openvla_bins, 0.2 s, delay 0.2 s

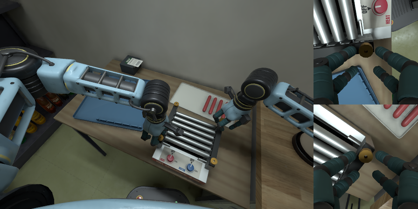R 269 76 540, 0 59 81, 98 -14 10, 29, tips 18 -22 131, 19 23 131, -19 19 131, -19 -19 130. L -2 112 515, 0 59 81, -55 68 -49, 28, tips 19 22 131, 19 -22 131, -19 -21 130, -19 21 130. Base. Camera 1345, 0 -59 -81

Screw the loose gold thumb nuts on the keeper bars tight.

131 124 131 128 78 58 66 128 128 128 128 128 128 128 128 128 128 128 128 130 133 125 128 77 57 63 128 128 128 128 128 128 128 128 128 128 128 128 128 128 128
